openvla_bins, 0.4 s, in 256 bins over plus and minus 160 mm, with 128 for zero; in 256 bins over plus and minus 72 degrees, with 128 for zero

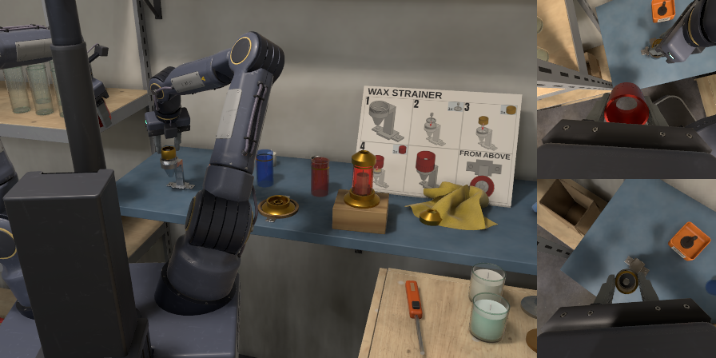R -279 -88 1495, -14 65 75, 93 -17 32, 40. L -430 -156 1359, 10 65 76, 80 40 -45, 58. Base. Camera 681, -3 -91 -42

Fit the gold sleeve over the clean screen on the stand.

127 131 129 128 128 128 70 128 128 128 128 128 128 112 128 128 128
